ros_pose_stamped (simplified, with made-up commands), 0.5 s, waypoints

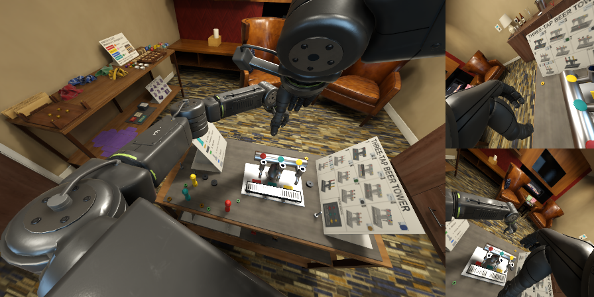R 408 56 569, 0 0 -100, 100 0 0, 81, tips 13 -10 103, 18 89 104, 3 90 105, -11 90 102, -24 88 86. L 693 76 314, 0 0 -100, -79 62 0, 37, tips 13 -14 104, 20 -63 105, 5 -64 105, -8 -34 55, -18 -33 50. Base. Camera 122 39 773, 56 32 -77, 49 -87 0
right_pose: {position: {x: 0.4076, y: 0.0560, z: 0.5693}, orientation: {x: -0.707, y: -0.707, z: 0.001, w: 0.001}}
right_gripper: {position: 0.0806}
right_thumb: {thumb_x: 0.0125, thumb_y: -0.0104, thumb_z: 0.1033}
right_index: {index_x: 0.0178, index_y: 0.0890, index_z: 0.1043}
right_middle: {middle_x: 0.0033, middle_y: 0.0896, middle_z: 0.1053}
right_ring: {ring_x: -0.0106, ring_y: 0.0899, ring_z: 0.1022}
right_little: {little_x: -0.0236, little_y: 0.0879, little_z: 0.0858}
left_pose: {position: {x: 0.6933, y: 0.0758, z: 0.3143}, orientation: {x: -0.438, y: 0.899, z: 0.000, w: 0.001}}
left_gripper: {position: 0.0367}
left_thumb: {thumb_x: 0.0126, thumb_y: -0.0144, thumb_z: 0.1040}
left_index: {index_x: 0.0197, index_y: -0.0632, index_z: 0.1051}
left_middle: {middle_x: 0.0052, middle_y: -0.0641, middle_z: 0.1049}
left_ring: {ring_x: -0.0080, ring_y: -0.0340, ring_z: 0.0552}
left_little: {little_x: -0.0177, little_y: -0.0326, little_z: 0.0499}
base: {forward: 0.0000, left: 0.0000, turn_left: 0.000}

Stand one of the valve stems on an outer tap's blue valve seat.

right_pose: {position: {x: 0.4076, y: 0.0566, z: 0.5693}, orientation: {x: -0.707, y: -0.707, z: 0.001, w: 0.000}}
left_pose: {position: {x: 0.6717, y: 0.2800, z: 0.3385}, orientation: {x: -0.437, y: 0.899, z: 0.002, w: 0.000}}
left_gripper: {position: 0.0360}
left_thumb: {thumb_x: 0.0126, thumb_y: -0.0153, thumb_z: 0.1041}
left_index: {index_x: 0.0198, index_y: -0.0644, index_z: 0.1054}
left_middle: {middle_x: 0.0052, middle_y: -0.0630, middle_z: 0.1052}
left_ring: {ring_x: -0.0080, ring_y: -0.0340, ring_z: 0.0562}
left_little: {little_x: -0.0177, little_y: -0.0326, little_z: 0.0507}
